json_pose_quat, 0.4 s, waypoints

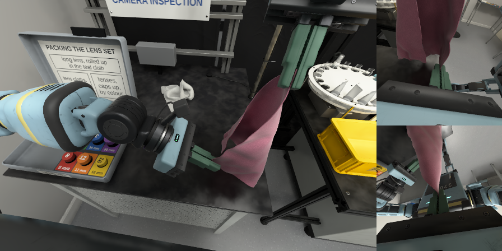R 403 -99 344, -63 15 -76, -23 -97 0, 2. L 368 -23 144, -7 -86 -50, -100 8 1, 2. Base. Head 8 50. Camera 205 11 463, 64 9 -77, 14 -99 0
{"right": {"position": [0.403, -0.099, 0.344], "rotation": [0.041, -0.932, 0.111, 0.343], "gripper": 0.002}, "left": {"position": [0.368, -0.023, 0.144], "rotation": [0.369, 0.591, -0.634, 0.336], "gripper": 0.002}, "base": [0.000, 0.000, 0.000], "head": [0.140, 0.872]}

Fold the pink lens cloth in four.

{"right": {"position": [0.397, -0.117, 0.335], "rotation": [0.091, -0.898, 0.222, 0.369], "gripper": 0.000}, "left": {"position": [0.368, -0.015, 0.157], "rotation": [0.335, 0.621, -0.650, 0.282], "gripper": 0.000}}
